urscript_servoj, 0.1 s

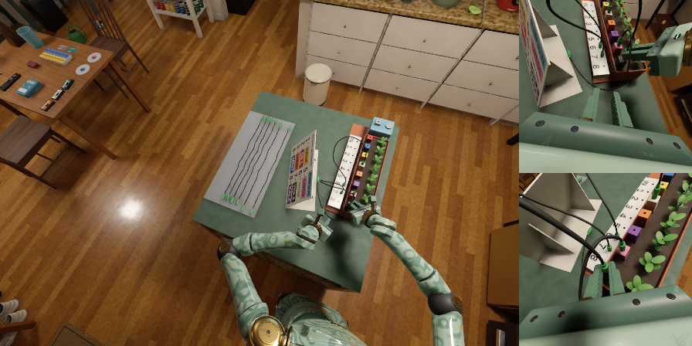R joints 72 9 -72 72 65 -62 39, 632 61 1021, 54 46 -70, 64 -76 0, 12. L joints 61 51 -61 125 67 -84 72, 511 163 1066, 65 -26 -71, -37 -93 0, 22. Torso joints 385. Base. Camera 206 244 2093, 36 23 -90, 37 -93 -9
servoj([1.2572, 0.1610, -1.2523, 1.2549, 1.1353, -1.0739, 0.6789]) # right
rq_move(227) # right
servoj([1.0699, 0.8877, -1.0620, 2.1866, 1.1622, -1.4741, 1.2482]) # left
rq_move(204) # left
set_torso([0.385])
set_base([0.000, 0.000, 0.0000])

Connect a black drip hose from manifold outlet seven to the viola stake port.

servoj([1.2557, 0.1560, -1.2514, 1.2343, 1.1369, -1.0594, 0.6600]) # right
rq_move(254) # right
set_base([0.000, 0.000, 0.0006])
